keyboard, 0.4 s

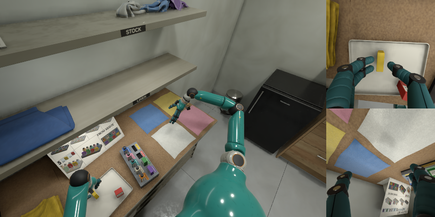R 97 790 748, -53 85 -4, 8 0 -100, 126, tips 0 -75 146, 12 74 147, -12 74 147. L -336 868 245, -12 99 9, 63 0 78, 29, tips 0 24 146, 12 -22 147, -12 -23 147. Base. Camera 949, 3 70 71, 100 -5 0

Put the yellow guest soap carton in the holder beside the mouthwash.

L> d1 f19 x1
